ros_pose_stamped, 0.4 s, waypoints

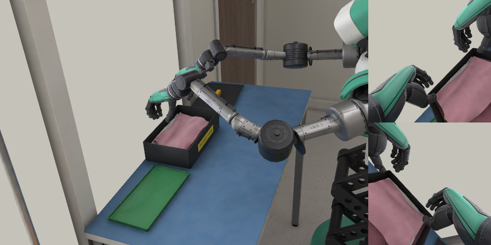R 732 65 157, 16 6 -99, 95 27 17, 22, tips 15 28 125, 21 66 126, 4 65 125, -12 66 121, -28 68 109. L 735 237 162, 18 -4 -98, -95 26 -18, 23, tips 15 -28 125, 21 -65 125, 4 -66 126, -12 -66 121, -28 -68 109. Base. Camera 112 1360 849, 38 -78 -49, -92 -39 -8
right_pose: {position: {x: 0.7321, y: 0.0655, z: 0.1571}, orientation: {x: 0.599, y: 0.797, z: 0.070, w: 0.047}}
right_gripper: {position: 0.0222}
right_thumb: {thumb_x: 0.0150, thumb_y: 0.0283, thumb_z: 0.1247}
right_index: {index_x: 0.0208, index_y: 0.0655, index_z: 0.1259}
right_middle: {middle_x: 0.0041, middle_y: 0.0653, middle_z: 0.1251}
right_ring: {ring_x: -0.0124, ring_y: 0.0658, ring_z: 0.1213}
right_little: {little_x: -0.0279, little_y: 0.0676, little_z: 0.1092}
left_pose: {position: {x: 0.7350, y: 0.2366, z: 0.1625}, orientation: {x: -0.604, y: 0.792, z: -0.071, w: 0.056}}
left_gripper: {position: 0.0226}
left_thumb: {thumb_x: 0.0146, thumb_y: -0.0279, thumb_z: 0.1248}
left_index: {index_x: 0.0210, index_y: -0.0654, index_z: 0.1254}
left_middle: {middle_x: 0.0043, middle_y: -0.0656, middle_z: 0.1255}
left_ring: {ring_x: -0.0124, ring_y: -0.0656, ring_z: 0.1211}
left_little: {little_x: -0.0280, little_y: -0.0678, little_z: 0.1091}
base: {forward: 0.0000, left: 0.0000, turn_left: 0.000}

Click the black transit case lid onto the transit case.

right_pose: {position: {x: 0.7300, y: 0.0394, z: 0.1564}, orientation: {x: 0.605, y: 0.792, z: 0.065, w: 0.044}}
right_gripper: {position: 0.0434}
right_thumb: {thumb_x: 0.0150, thumb_y: 0.0150, thumb_z: 0.1245}
right_index: {index_x: 0.0207, index_y: 0.0787, index_z: 0.1257}
right_middle: {middle_x: 0.0041, middle_y: 0.0786, middle_z: 0.1250}
right_ring: {ring_x: -0.0124, ring_y: 0.0771, ring_z: 0.1214}
right_little: {little_x: -0.0269, little_y: 0.0799, little_z: 0.1092}
left_pose: {position: {x: 0.7224, y: 0.2335, z: 0.1621}, orientation: {x: -0.597, y: 0.798, z: -0.068, w: 0.054}}
left_gripper: {position: 0.0231}
left_thumb: {thumb_x: 0.0147, thumb_y: -0.0271, thumb_z: 0.1241}
left_index: {index_x: 0.0208, index_y: -0.0656, index_z: 0.1253}
left_middle: {middle_x: 0.0042, middle_y: -0.0661, middle_z: 0.1248}
left_ring: {ring_x: -0.0124, ring_y: -0.0657, ring_z: 0.1211}
left_little: {little_x: -0.0283, little_y: -0.0681, little_z: 0.1094}
base: {forward: 0.0000, left: -0.0001, turn_left: 0.000}
